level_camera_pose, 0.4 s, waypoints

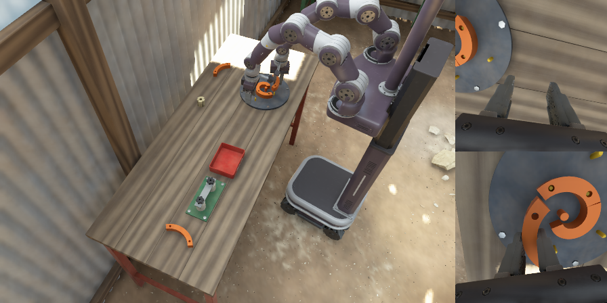R 255 1271 1358, 0 100 0, -100 0 9, 22. L 102 1215 1188, -1 100 -1, -38 -1 -93, 51. Base. Camera 2161, -1 81 58, 100 1 0
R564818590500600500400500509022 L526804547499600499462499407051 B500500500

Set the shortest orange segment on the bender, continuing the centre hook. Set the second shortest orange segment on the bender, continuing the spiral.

R564820589499600500400499509000 L526804547500600499462499407051
